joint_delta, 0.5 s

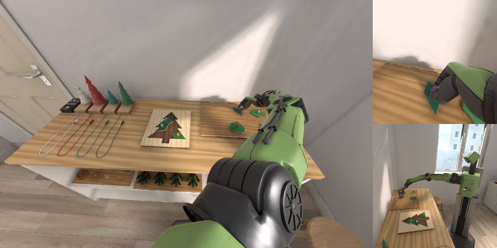R joints -44 83 30 44 142, 270 -791 34, 41 28 -87, 56 -83 0, 1, tips 15 35 124, 16 60 125, 6 44 70, -10 41 61. Torso joints 648. Base. Head -49 46. Camera 103 -61 565, 46 -52 -72, -75 -66 0

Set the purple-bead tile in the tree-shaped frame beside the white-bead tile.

R495516468547515499t501515495i502486495m500500495r500501496 T495 B500500500
